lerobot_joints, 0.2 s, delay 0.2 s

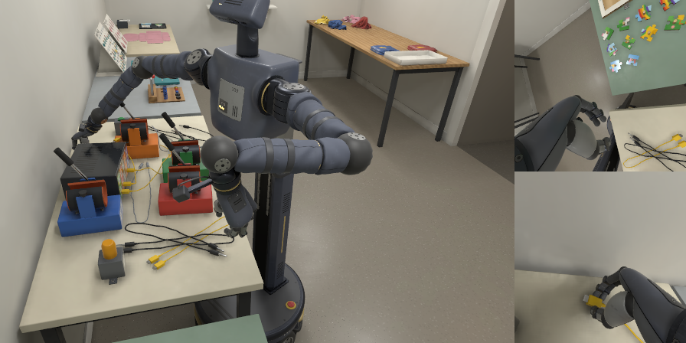R joints 51 76 -107 54 -112 10 -105, 394 -752 816, 9 6 -99, 54 -84 0, 14, tips 15 31 124, 24 59 125, 6 62 126, -10 43 56, -22 42 51. L joints 91 70 -82 96 -80 112 -64, 440 373 1134, -23 -63 -74, 13 -78 61, 28, tips 15 -25 124, 24 -69 126, 6 -68 125, -10 -40 66, -22 -39 60. Torso joints 794. Base. Camera 886 941 1711, -59 -62 -52, -74 68 4
{"right_j1.pos": 51.3, "right_j2.pos": 76.4, "right_j3.pos": -106.7, "right_j4.pos": 53.6, "right_j5.pos": -112.3, "right_j6.pos": 10.1, "right_j7.pos": -105.1, "right_grip.pos": 15, "right_thumb_x.pos": 15.2, "right_thumb_y.pos": 30.9, "right_thumb_z.pos": 124.4, "right_index_x.pos": 23.5, "right_index_y.pos": 59.1, "right_index_z.pos": 125.1, "right_middle_x.pos": 6.4, "right_middle_y.pos": 61.6, "right_middle_z.pos": 125.8, "right_ring_x.pos": -9.9, "right_ring_y.pos": 43.2, "right_ring_z.pos": 55.6, "right_little_x.pos": -21.6, "right_little_y.pos": 41.6, "right_little_z.pos": 51.1, "left_j1.pos": 91.2, "left_j2.pos": 70.3, "left_j3.pos": -82.3, "left_j4.pos": 95.8, "left_j5.pos": -79.6, "left_j6.pos": 111.7, "left_j7.pos": -64.1, "left_grip.pos": 29, "left_thumb_x.pos": 14.8, "left_thumb_y.pos": -25.4, "left_thumb_z.pos": 124.5, "left_index_x.pos": 24.1, "left_index_y.pos": -68.6, "left_index_z.pos": 125.9, "left_middle_x.pos": 6.4, "left_middle_y.pos": -68.2, "left_middle_z.pos": 124.9, "left_ring_x.pos": -9.8, "left_ring_y.pos": -40.4, "left_ring_z.pos": 65.8, "left_little_x.pos": -21.6, "left_little_y.pos": -39.4, "left_little_z.pos": 59.8, "t1.pos": 793.7, "forward.pos": 0.0, "left.pos": 0.0, "turn_left.pos": 0.0}

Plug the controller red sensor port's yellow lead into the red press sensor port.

{"right_j1.pos": 51.3, "right_j2.pos": 75.9, "right_j3.pos": -107.4, "right_j4.pos": 52.9, "right_j5.pos": -110.0, "right_j6.pos": 9.7, "right_j7.pos": -106.8, "right_grip.pos": 0, "right_thumb_x.pos": 16.1, "right_thumb_y.pos": 40.1, "right_thumb_z.pos": 121.9, "right_index_x.pos": 22.7, "right_index_y.pos": 55.1, "right_index_z.pos": 123.8, "right_middle_x.pos": 5.8, "right_middle_y.pos": 54.8, "right_middle_z.pos": 122.8, "right_ring_x.pos": -10.1, "right_ring_y.pos": 43.5, "right_ring_z.pos": 55.3, "right_little_x.pos": -21.2, "right_little_y.pos": 41.6, "right_little_z.pos": 51.1, "left_j1.pos": 91.2, "left_j2.pos": 70.2, "left_j3.pos": -82.3, "left_j4.pos": 95.8, "left_j5.pos": -79.6, "left_j6.pos": 111.7, "left_j7.pos": -64.0, "left_grip.pos": 29, "left_thumb_x.pos": 14.8, "left_thumb_y.pos": -25.5, "left_thumb_z.pos": 124.5, "left_index_x.pos": 24.1, "left_index_y.pos": -69.0, "left_index_z.pos": 126.0, "left_middle_x.pos": 6.5, "left_middle_y.pos": -68.2, "left_middle_z.pos": 124.9, "left_ring_x.pos": -9.7, "left_ring_y.pos": -40.5, "left_ring_z.pos": 65.7, "left_little_x.pos": -21.4, "left_little_y.pos": -39.4, "left_little_z.pos": 60.2, "t1.pos": 793.6, "forward.pos": -0.1, "left.pos": 0.0, "turn_left.pos": 0.0}
